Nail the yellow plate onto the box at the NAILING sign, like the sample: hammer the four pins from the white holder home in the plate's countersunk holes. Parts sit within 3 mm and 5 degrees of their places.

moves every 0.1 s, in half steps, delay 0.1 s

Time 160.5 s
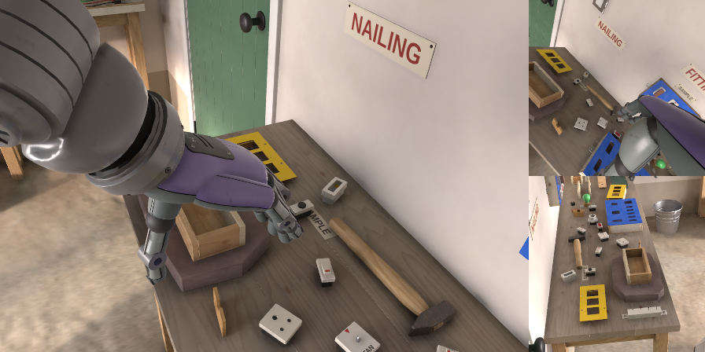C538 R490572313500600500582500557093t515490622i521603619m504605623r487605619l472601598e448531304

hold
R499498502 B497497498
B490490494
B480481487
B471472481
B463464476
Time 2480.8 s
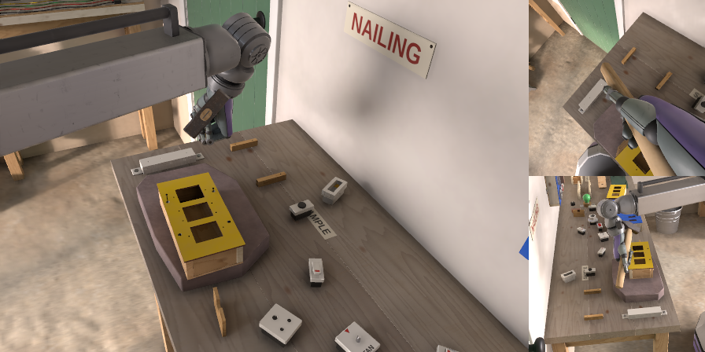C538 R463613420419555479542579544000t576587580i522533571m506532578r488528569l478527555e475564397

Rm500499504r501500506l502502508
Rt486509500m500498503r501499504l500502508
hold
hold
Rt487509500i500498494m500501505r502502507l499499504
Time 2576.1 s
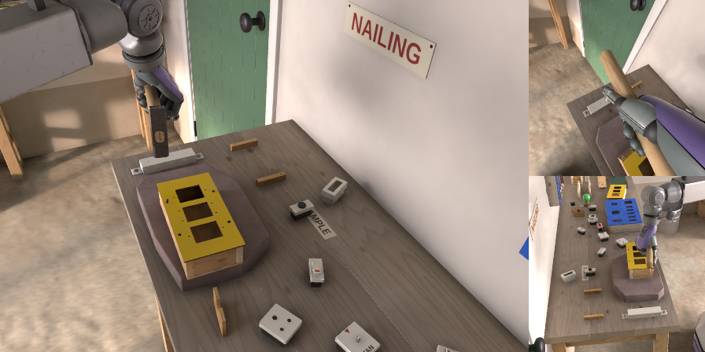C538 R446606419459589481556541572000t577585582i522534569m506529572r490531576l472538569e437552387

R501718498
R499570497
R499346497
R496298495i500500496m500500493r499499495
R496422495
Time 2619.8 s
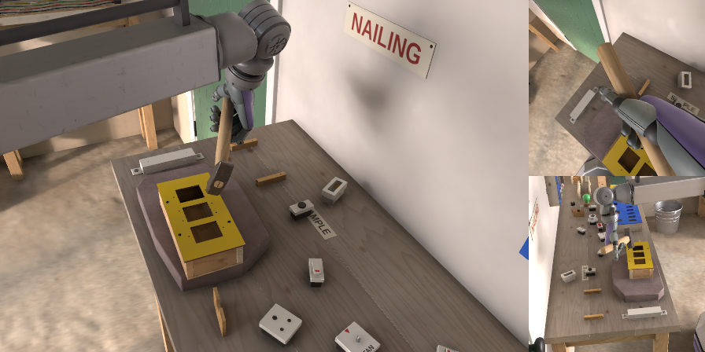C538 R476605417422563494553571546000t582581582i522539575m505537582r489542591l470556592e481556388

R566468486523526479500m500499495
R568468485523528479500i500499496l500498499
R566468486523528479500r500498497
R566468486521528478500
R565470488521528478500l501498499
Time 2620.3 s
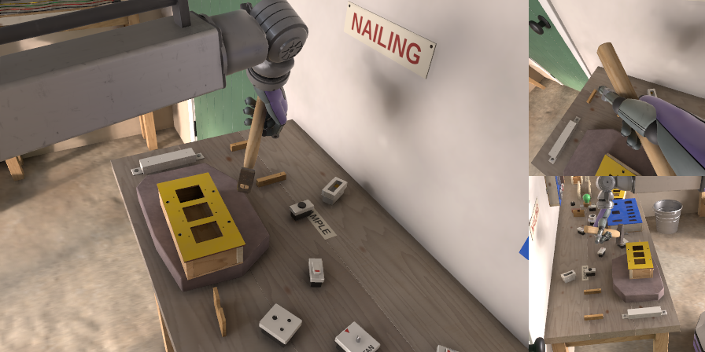C538 R493599415436573524574550545000t582581582i522539575m505537581r489542591l470555592e484552373

R565470485521528478500r500498497
R565470485523528479500m500499495
R565472485523528479500l500498499
R565474485524528478500i500499496r500498496
R561476483521526478500
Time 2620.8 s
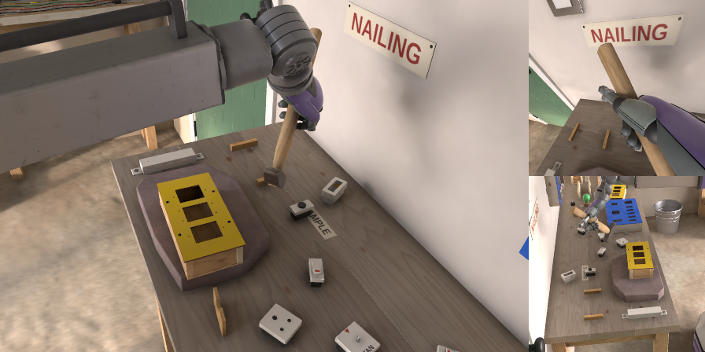C538 R510593413458574552590528533000t582581582i522538575m505536581r489541590l471554591e485552362

R561480480521528478500l500498499
R560484477523528479500m500499495
R559488476523528479500i500499496r500498496
R558492474523528479500l501498499
R558494471523528479500
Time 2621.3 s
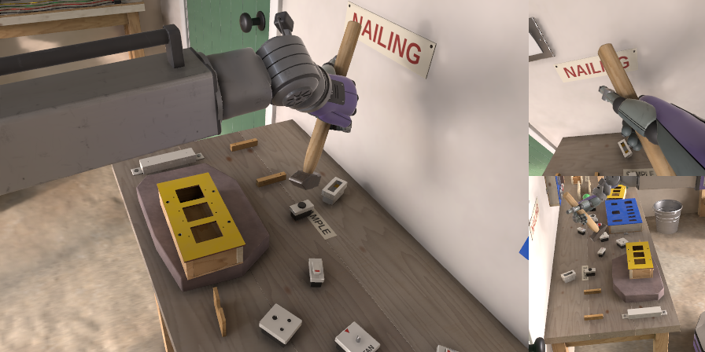C538 R526588409484566573599507515000t581581582i522538574m505536580r489540589l470553591e485557354

R556496470523528479500m500499495
R556496470523528479500i500499496r500498496l500498499
R556498470523528479500
R556498470523528479500l500498499
R554498473522526481500m500499495r500498496l500498499
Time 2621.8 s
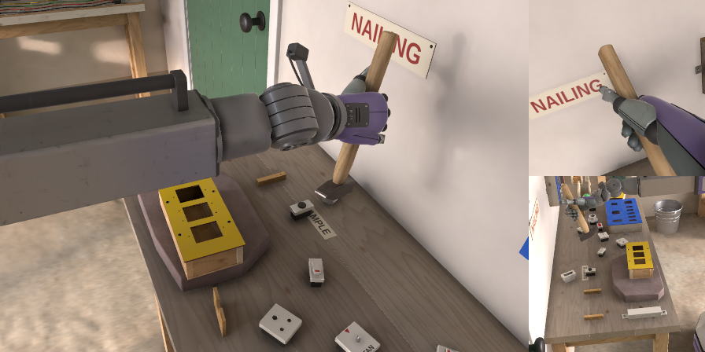C538 R542587403513550586599488492000t581582582i522537573m505535579r489539587l471550590e485568350

R544498476520522484500i500500496
R534500481515518488500l500498499
R518500488m500499495r500498496
Rl501498499
hold
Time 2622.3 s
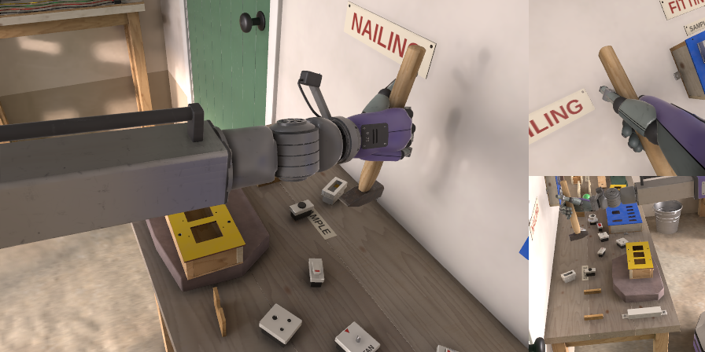C538 R553587399532534588594479473000t580582582i522537573m505534578r489538586l471548589e488577350

Rm500499495r500498496l500498499
Rl500498499
hold
Ri500500496l500499499
R498500496501500503500m500499495r500498496l500499499
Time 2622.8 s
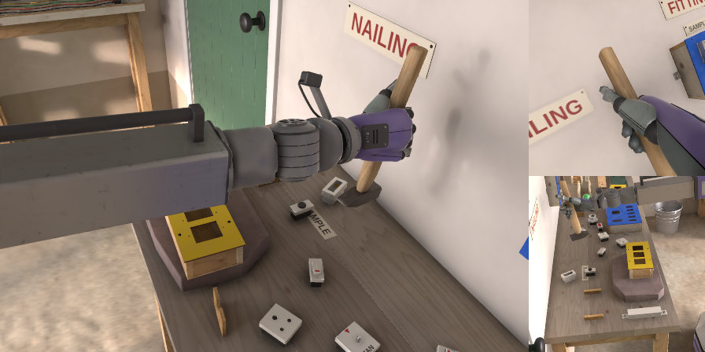C538 R553587399533534588594479473000t580582582i522537573m505533577r489536585l472546587e488577350

hold
Rl501499499
Ri500500496m500500495l501499499
Rl500499498
Rr500499496
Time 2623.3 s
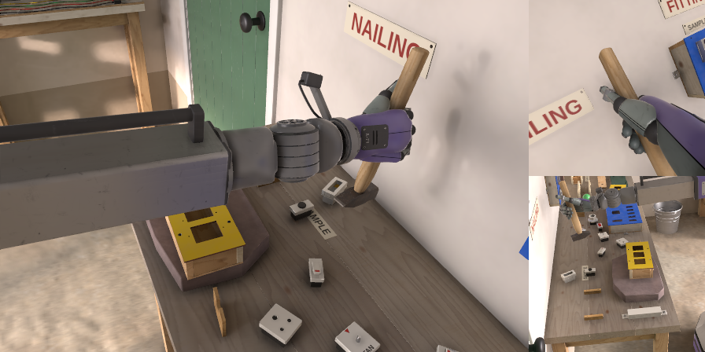C538 R553587398532534588594480473000t580583582i522537572m505532576r489535584l472545586e488577350

R498502496l500499498
R498514496i500500496l500498498
R499530497e500532500
R499546497m500500495r500499496e502550501
R499554497e500556500
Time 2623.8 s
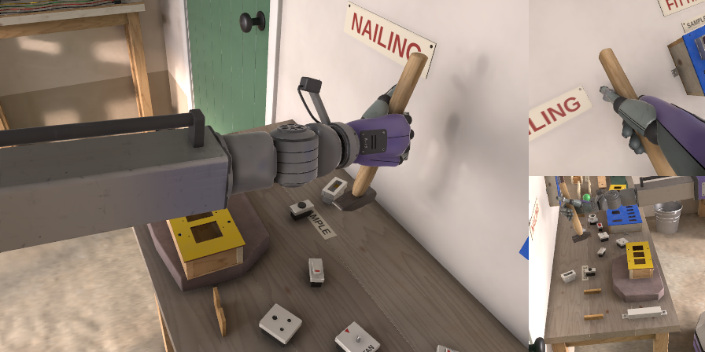C538 R553590398532533588594480473000t580583582i522536572m505532575r489535583l472543585e488579350

R498548496i500500496e500552500
R498546496m500500495r500499496e500550500
R498546496e500550500
R499548497e500552500
R499542497r500499496l500499498e500546500
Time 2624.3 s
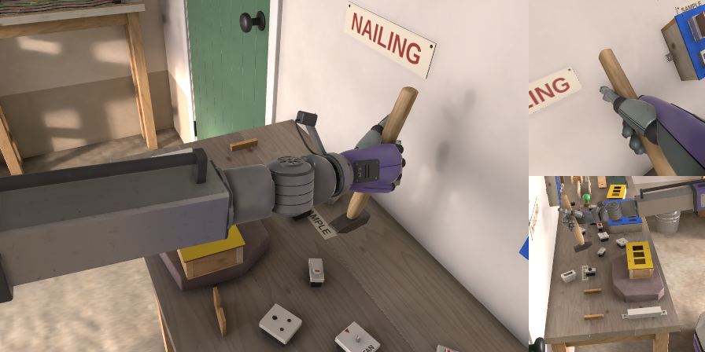C538 R553603398532533588594480473000t580583582i522536572m505532575r489534582l472543584e488593350

R499530497m500500495e500536500
R498512496i500500496
Rr500499496
Re498498499
Rm500500495
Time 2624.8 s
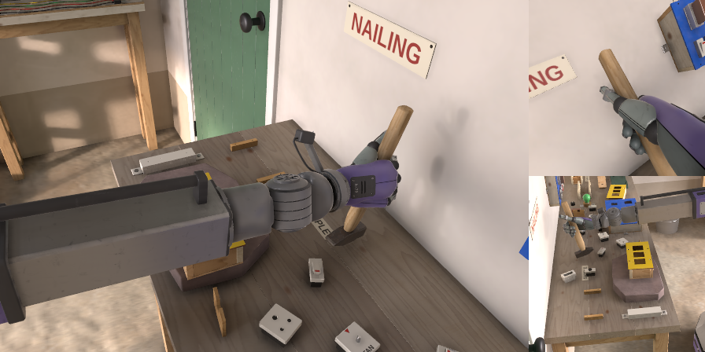C538 R553609398532533588594480473000t580583582i522536571m505531574r489534582l472543583e488599350

Rr500499496
Rl500499498
Ri500500496
Rr500499496
Rm500500495
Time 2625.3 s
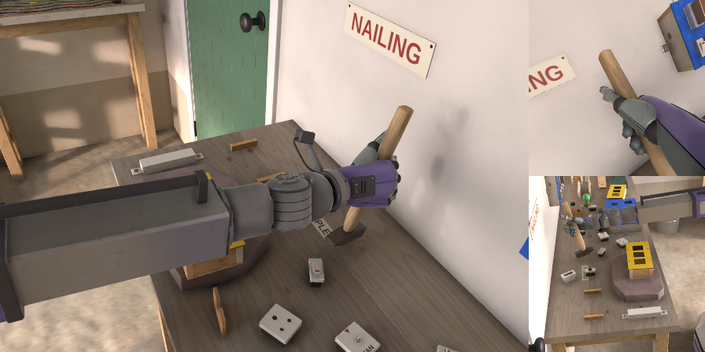C538 R553610398532533588594480473000t580583582i522536571m505531574r489533581l472542583e488599350

hold
Rr500499496
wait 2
R503498492501500496500i500500496m500500495r500499496
R505500484501502491500
R511502476502502487500
R513502473503502485500l500499498
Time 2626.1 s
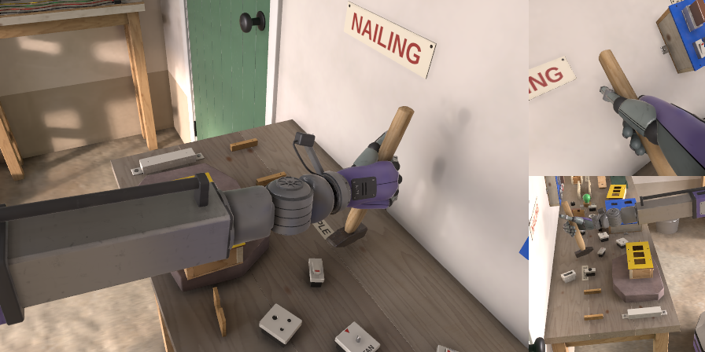C538 R553610397534532589593478472000t580583582i522535571m505531573r489533581l472542582e488601349

R515502474504502483500r500499496
R513502473505504482500m500500495
R512500474504504483500
R510498478502504487500i500500496r500499496
R506496487500502493500m500500495l500499498
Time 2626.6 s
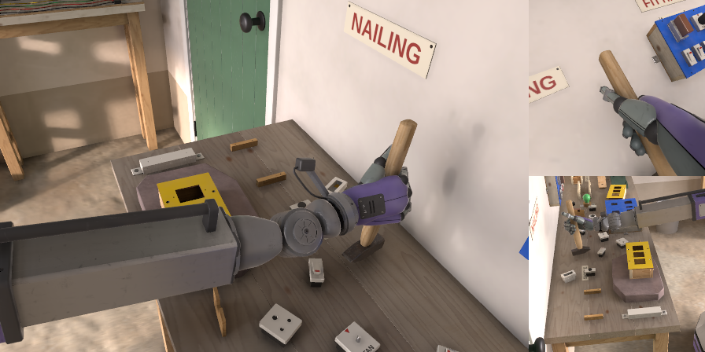C538 R557610391540523589589466469000t580583582i522535571m505530573r489532580l472542581e490608344

hold
R499496497500500500500r500499496
Ri500500496
Rm500500495l500499498
Rr500499496
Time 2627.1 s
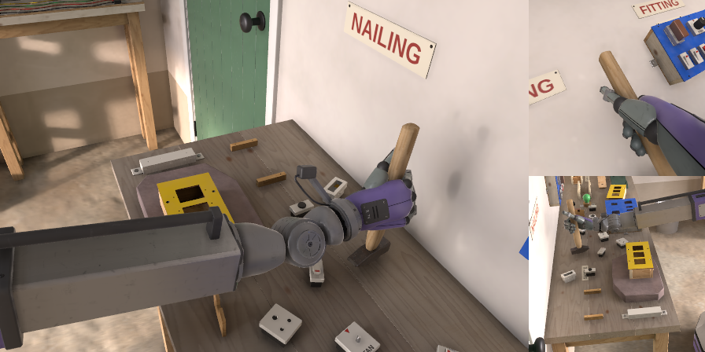C538 R558610390541521589587463468000t579583582i522535570m505530572r489532579l472542580e491609343

hold
Ri500500496m500500495
Rr500499496l500499498
hold
Rm500500495
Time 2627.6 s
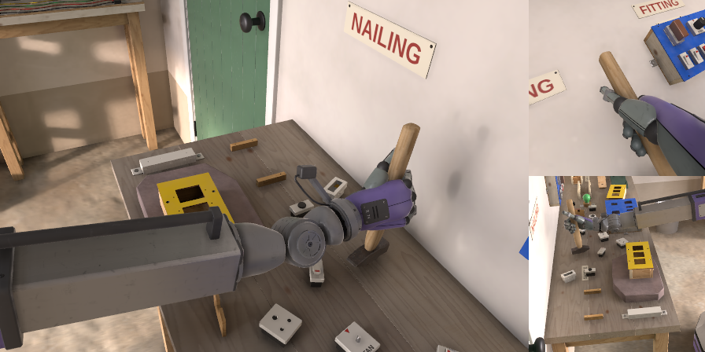C538 R558610390541521589587463468000t579583582i522535570m505529572r489531579l472541579e491609343

R497496501i500500496r500499496
Rm500500495
Rl500499498
R498496499m500500494
Rr500499496
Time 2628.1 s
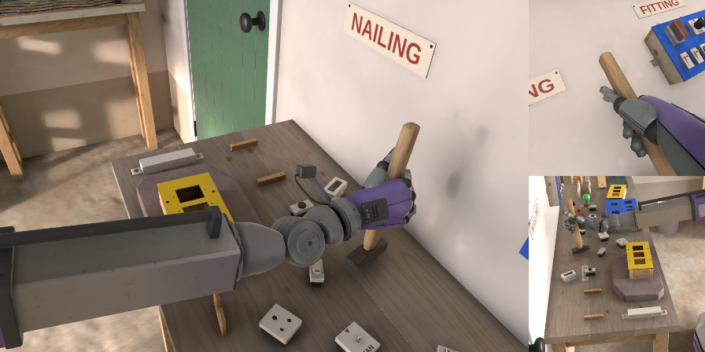C538 R558610390541521589587463468000t579583583i522535570m505529571r489530578l472541578e491609344

Ri500500496
R497498498500500500500
R496502495501500498500r500499496l500499498
R494506494502500497500
R494508494
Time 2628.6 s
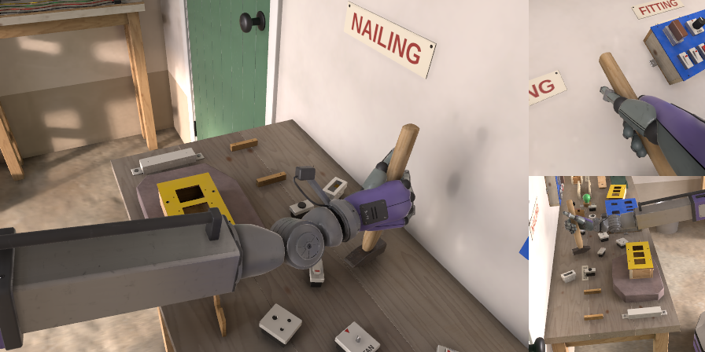C538 R558611390542519589587462468000t579583583i522534569m505528571r489530578l472540577e491610344

R495504497499500497500i500500496r500499496
R497500498
hold
Rm500500494r500499496
Rl500499498
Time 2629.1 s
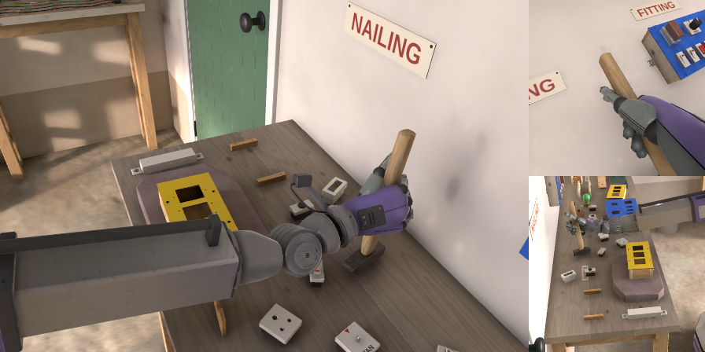C538 R557612389542518589586461467000t579583583i522534569m505528570r489529577l472540577e490612343

hold
Ri500500496r500499495
hold
R498500499
R498504499l500499498
R498506499i500500496
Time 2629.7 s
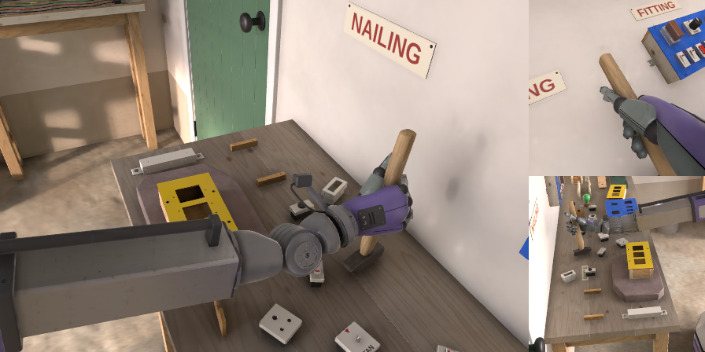C538 R557612389542518589586461467000t579583583i522534569m505528570r489528576l472540575e490613343

R498506499m500501494
R497506498
R497508498
R498508499
R498496499
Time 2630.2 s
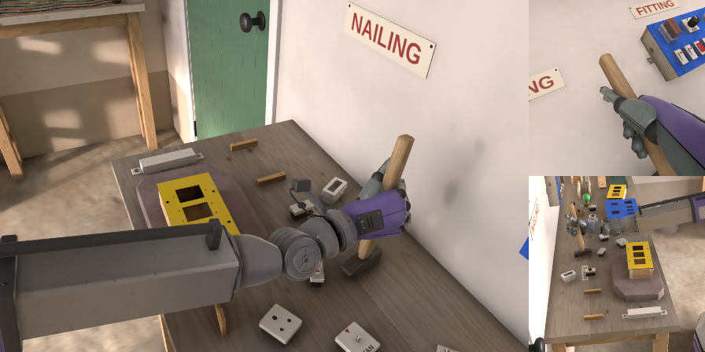C538 R557615389542518589586461467000t579583583i522534569m505528570r489528576l472539575e490615343

hold
hold
R499496497
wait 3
R498496499500500500500
hold
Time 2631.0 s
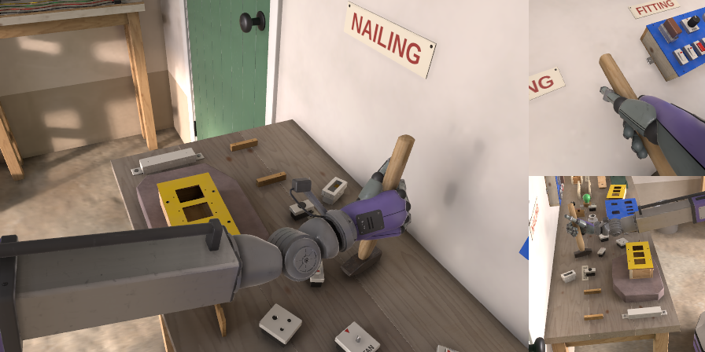C538 R557615389542518589586461467000t579583583i522534569m505527570r490528576l472539575e490615343

hold
hold
Rt505487506i500498502m501502510r500504509l500502504
Rt512477506i501497501m501503510l500505506
Rt514474505i502500505m500503510r499505510l500505506
Rt514475500i501503509m499504510r499506509l500506506
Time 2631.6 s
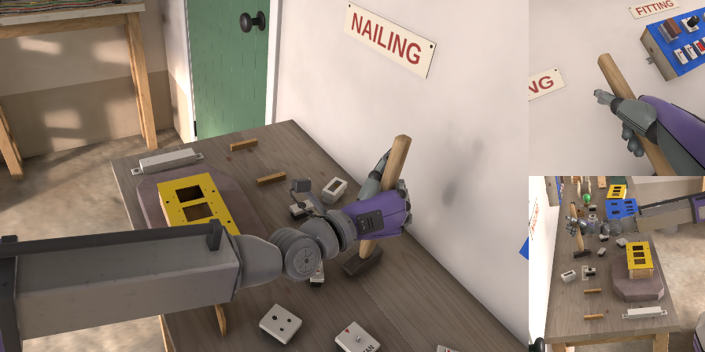C538 R557614389542518589586461467000t586568588i522532571m506529578r489531584l472542579e490615343

Rt513478496i501503509m499505510r499506509l499506506
Rt512475494i499504509m500505510r500507509l499507505
R498500499t510474494i499504509m500506510r501508508l500507505
R498498499t507473494i499505508m500507509r501508508l500508505
R498498499t505473493i499505508m500507509r500509507l501508504
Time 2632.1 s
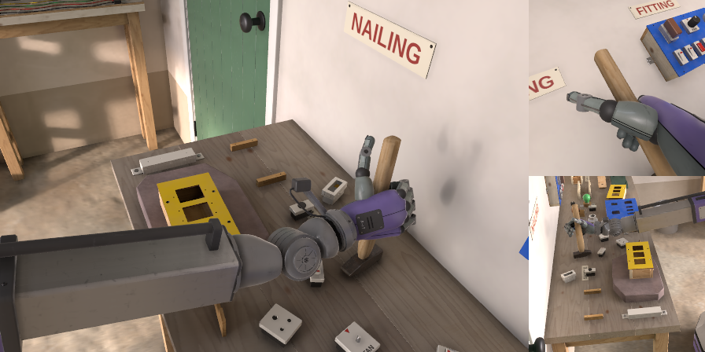C538 R557614389542518589586461467000t605531583i523537584m505537593r490542597l471552588e490614343

Rt503477493i499506508m500508509r499509507l501506504
Rt501484495i499507508m500508508r500510507l500502503
R499498497503500499500t499491499i499507507m500509508r500510506
Ri499508507m500510507r500511505l499499502
Rt498497502i500507506m500510507r500511505l500500502
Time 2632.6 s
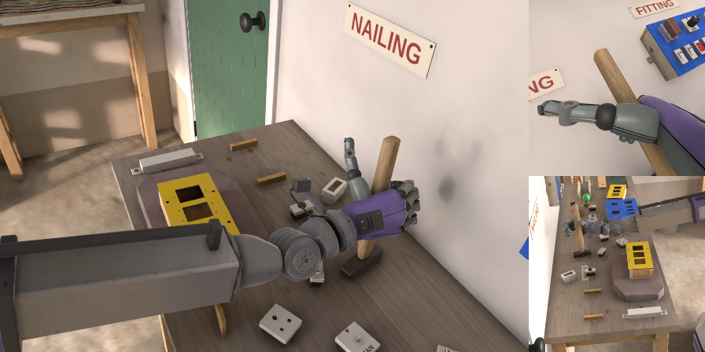C538 R557615389542518589586461467030t608503576i521547596m505549606r489556608l472558593e490615343

Rt499497502i500505505m500511506r500511504l500501502
Rt498497502i500495500m500497502r499495501l499496501
Rt498497502i500495500m499511505r499507503l499496501
Rt498498502i499499502m500512505r500512503l500500502
Rt498498502i500508506m500512505r500512503l500506503
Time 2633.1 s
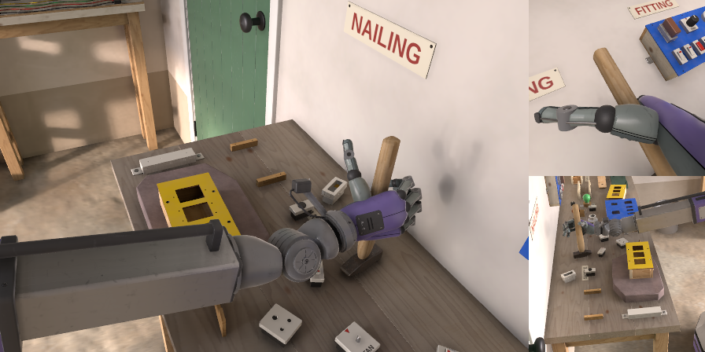C538 R557615389542517589586461467040t605499579i521547601m505561615r488566613l471555595e490615343

Rt498499503i500509506m500512504r500511502l500507503
Rt498499503i500507505m500513503r500507502l500506502
Rt498499503i500504504m500513503r500506502l500504502
Rt498499503i500503503m500513502r500505501l500503502
Rt495499505i500503503m500512501r500505501
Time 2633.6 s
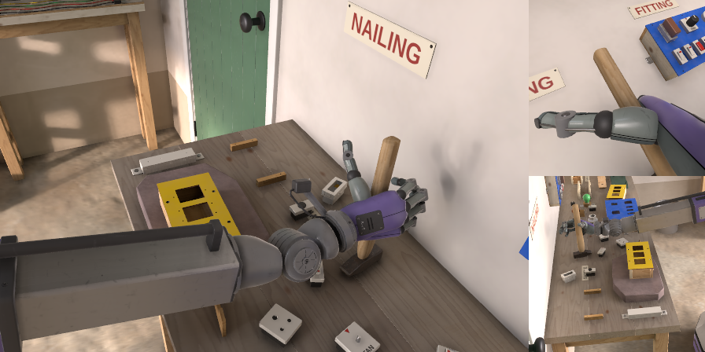C538 R557615389542517589586461467058t603497584i521558609m505582621r488581617l470564599e490615343

Rt495499505i500503503m499511501r500505501l498502501
Ri500503503m499508501l497502501
Ri500503503m500506501r500503501l497502501
Ri500503503m500505501r500504501l497502501
Ri500495501l499496501
Rr500504501l499496501
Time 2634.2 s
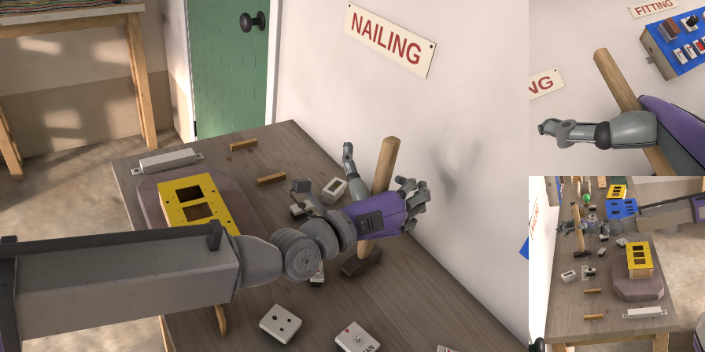C538 R557615389542517589586461467069t597496589i521563614m504597623r488588619l467567601e490615343

Ri499498501r500504501l497501501
Ri499510503r500504500l495505501
Rr500505500l495505501
Ri500510503r500505500l496504500
Rl497503500
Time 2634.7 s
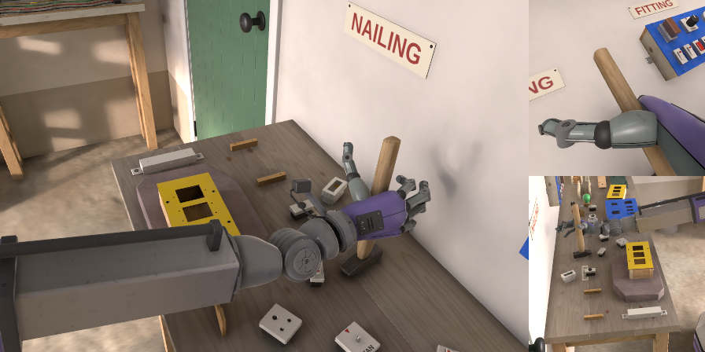C538 R557615389542517589586461467071t597496589i520566617m504599623r488595619l461568603e490615343

Ri500504502r500502500l497502500
Ri500504502
hold
Ri500504501l499501501
Ri500504501l499501501
Ri500504501l498501500
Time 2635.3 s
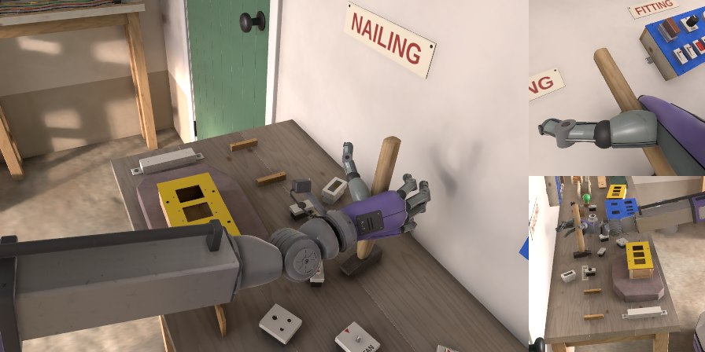C538 R557615389542517589586461467076t597496589i520576620m504599623r488599619l457572604e490615343

Ri500504501l498502500
Ri500496501l500498501
Ri500504501l499501500
Ri500505501l498502500
Ri500508500l497504500
Ri500507500
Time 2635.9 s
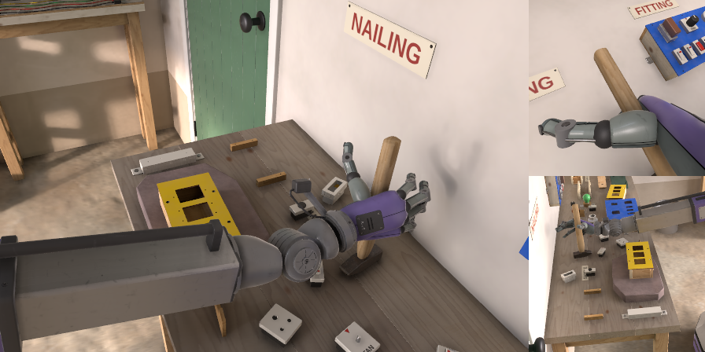C538 R557615389542517589586461467079t597496589i520582622m504599623r488599619l454574604e490615343

Ri501506500l499502500
Rl499503500
Ri500504500l499503500
Ri500504500
Ri500504500l499503500
Ri500506499l499503499
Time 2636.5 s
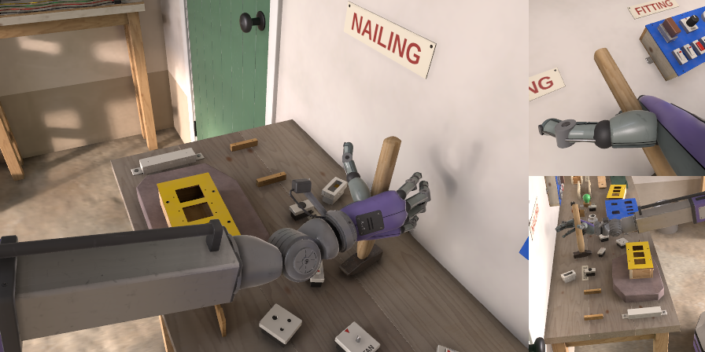C538 R557615389542517589586461467084t597496589i521592622m504599623r488599619l451579604e490615343

Ri500506499l499503499
Rl499503499
Rl500501500
R496496492
R490496486500498500500l501501500
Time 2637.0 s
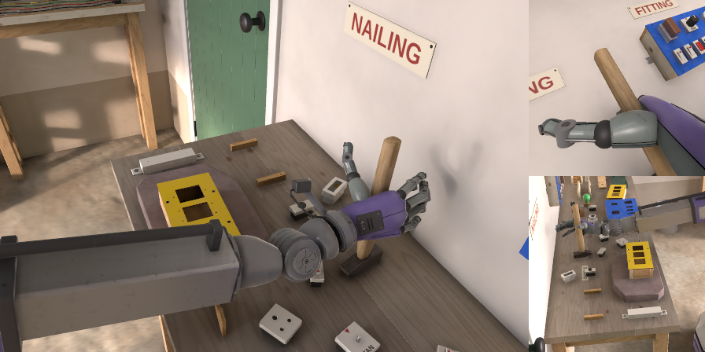C538 R557615389542517589586461467087t597496589i521598621m504599623r488599619l450583603e490615343

R483498479499494504500
R479502477500486507500
R478508476500478512500l501501500
R477514477499472516500
R478514479500470519500
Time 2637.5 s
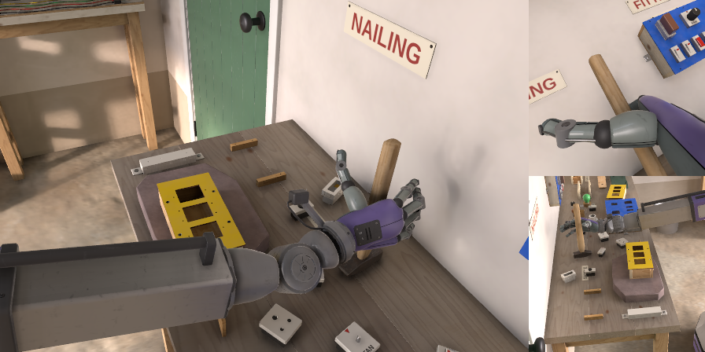C538 R553616385531520593591466477087t597496589i521598621m504599623r488599619l451584603e489614337

R481512478500468522500l501500500
R488508478500466522500
R494506477498466521500
R498504477500468519500l501500501
R501504477500468519500
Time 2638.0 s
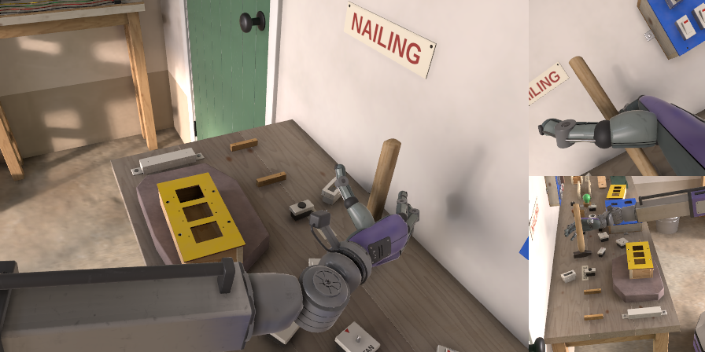C538 R548619380501523597598483503087t597496589i521598621m504599623r488599619l452584603e496612325

R502508479500468519500
R503510481500470519500l500503499
R504510483500474514500l500504499
R504506486500480512500
Rl501502500
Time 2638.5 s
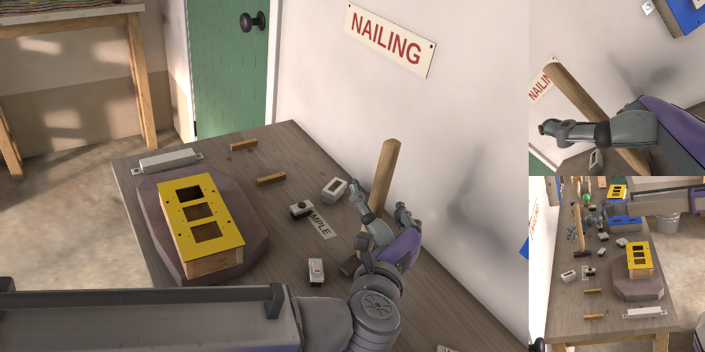C538 R548621375474520594596498527087t597496589i521598621m504599623r488599619l453587603e509611316

R498500496l501502499
R497498498l501503499
hold
Rl502500501
Rl502499501
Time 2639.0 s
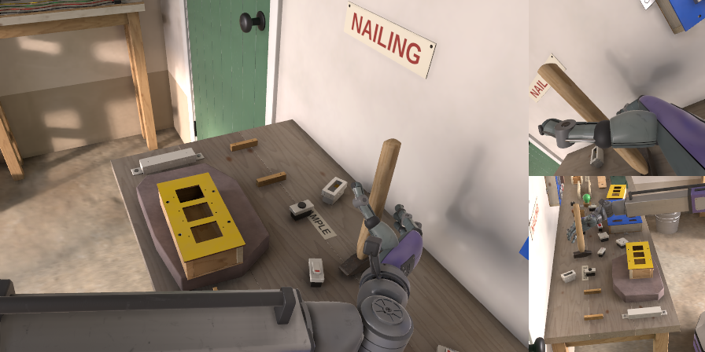C538 R548622375471520593595500530087t597496589i521598621m504599623r488599619l454591602e512611315

Rl502501500
Rt498499502
Rt488496510i500502499m500501500r500501500
Rt458492526i500504499m500503500r500503500l503503499
Rt435494529i500505498m500505500r500505500l507505499
Rt432498521m500506500r500505500l510507498
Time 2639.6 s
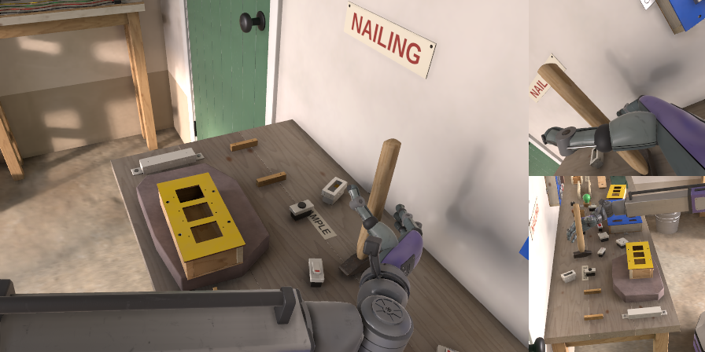C538 R548622375471520593595500530093t583492601i521600620m504600623r488600619l457592602e512611315

Rm500504500r500501501l511507497
Rr500501500
Rr500501500l505503498
hold
Rt500504500i500497501m500497500r500497500l502497501
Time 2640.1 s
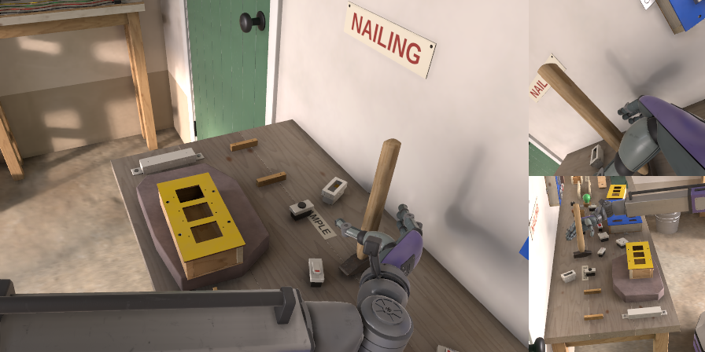C538 R548622375471520593595500530093t515490622i521603619m504605623r488605620l470601599e512611315

Rt500507500i500494502m500493500r500493500l501494503
Rt500510500i500491503m500490500r500490500l501492504
Rt500510500i500490503m500489500r500490499
Rt500510500i500489502m500489500r500490500l500496502
Rt500510500i500495501m500495500r500496500l500497501
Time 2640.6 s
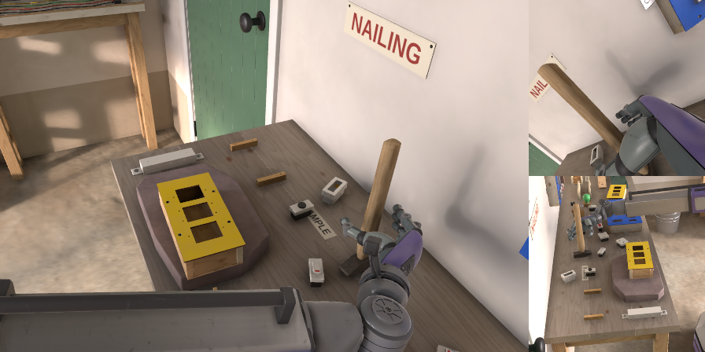C538 R548622375471520593595500530077t515501622i521593622m504594623r488593620l472593603e512611315

Rt500503500i500496501m500496500r500496500l500496501
Rt500501500i500497501m500497500r500497500l500497501
Rt500500499l500501500
Rt500502500m500498500
Ri500501500l500499500
Rt500509499i500496500m500497499l500496501
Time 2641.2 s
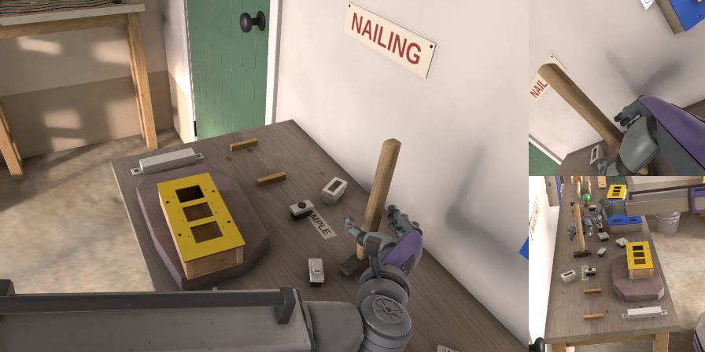C538 R548622375471520593595500530064t515507622i521586623m504587623r488587620l472591604e512611315

Rt500501500i500500499m500499500l500499501
Rt500505500i500499500m500498500l500499501
Rt500497500i500502500m500501500
hold
Ri500501500
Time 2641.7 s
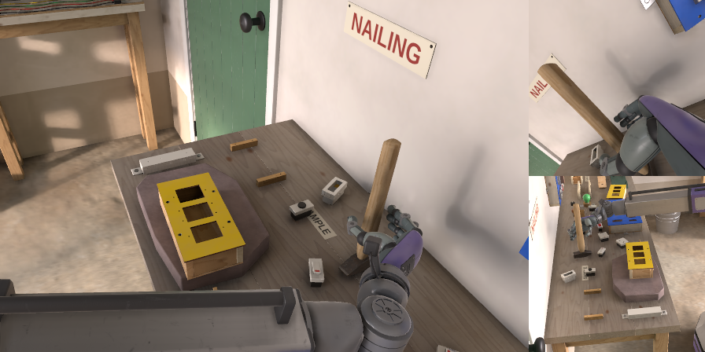C538 R548622375471520593595500530058t515512622i521585623m504585623r488587620l472588605e512611315

Rt500498500
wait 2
R498498496
R497498493
R498498492
R498496492
